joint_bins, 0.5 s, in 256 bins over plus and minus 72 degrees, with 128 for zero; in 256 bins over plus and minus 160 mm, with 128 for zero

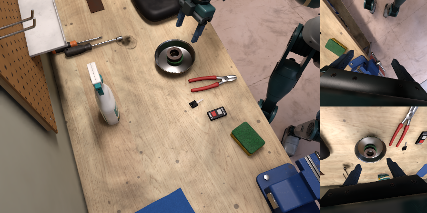R joints -44 57 72 127 -108 105 -149, 268 -528 160, 30 -16 -94, 50 86 1, 74. L joints 99 12 -85 93 99 -96 82, 416 -18 188, 0 0 -100, 0 100 0, 110. Torso joints 440. Camera 890 -315 934, -39 -21 -90, -42 91 -3

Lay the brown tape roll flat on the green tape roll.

done
